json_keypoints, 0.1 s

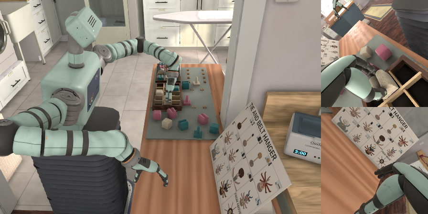R 416 -418 144, 0 0 -100, 100 0 0, 81, tips 13 -10 103, 18 89 104, 3 90 105. L 439 202 73, -9 9 -99, -3 100 9, 29, tips 13 -18 104, 18 -59 106, 4 -60 105. Base. Camera 516 -1001 849, -8 82 -57, 100 8 -3
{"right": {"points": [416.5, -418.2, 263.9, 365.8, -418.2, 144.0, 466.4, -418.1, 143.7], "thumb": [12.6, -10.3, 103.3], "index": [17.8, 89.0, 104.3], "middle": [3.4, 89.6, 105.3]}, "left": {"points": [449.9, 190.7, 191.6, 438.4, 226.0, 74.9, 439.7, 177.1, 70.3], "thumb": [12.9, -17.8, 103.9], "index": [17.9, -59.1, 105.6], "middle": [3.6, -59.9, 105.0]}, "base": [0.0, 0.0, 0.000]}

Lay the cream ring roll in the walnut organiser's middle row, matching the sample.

{"right": {"points": [416.0, -418.0, 264.1, 365.4, -418.1, 144.3, 466.0, -418.0, 144.0]}, "left": {"points": [440.5, 199.4, 182.5, 436.0, 221.2, 63.3, 437.0, 187.1, 61.9], "thumb": [12.7, -22.4, 103.2], "index": [17.7, -56.4, 104.8], "middle": [3.6, -58.3, 104.7]}, "base": [0.1, 0.1, 0.000]}
